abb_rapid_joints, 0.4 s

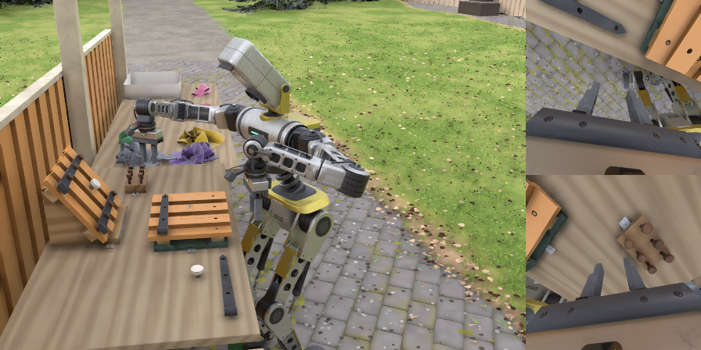R joints 77 72 -61 112 93 -107 9, 383 -339 135, -1 1 -100, 50 -87 -1, 36. L joints 83 73 -66 125 99 -105 32, 339 291 143, 0 -1 -100, -35 -93 1, 48. Torso joints 372. Base. Camera 1168 1409 818, -56 -74 -37, -80 61 1
T_ROB_R: MoveAbsJ [77.1,72.0,-61.3,111.9,93.1,-106.6,9.3], vmax, fine, tool0;
T_ROB_R: g_MoveTo 36.2;
T_ROB_L: MoveAbsJ [83.0,72.7,-65.5,124.8,98.9,-105.5,32.2], vmax, fine, tool0;
T_ROB_L: g_MoveTo 48.0;
Set_torso [371.8];
Set_base [0.0,0.0,0.0];

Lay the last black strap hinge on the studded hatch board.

T_ROB_R: MoveAbsJ [74.6,69.9,-62.9,103.5,87.8,-103.5,0.8], vmax, fine, tool0;
T_ROB_L: MoveAbsJ [79.8,69.5,-66.1,112.5,92.5,-104.5,-7.7], vmax, fine, tool0;
T_ROB_L: g_MoveTo 48.3;
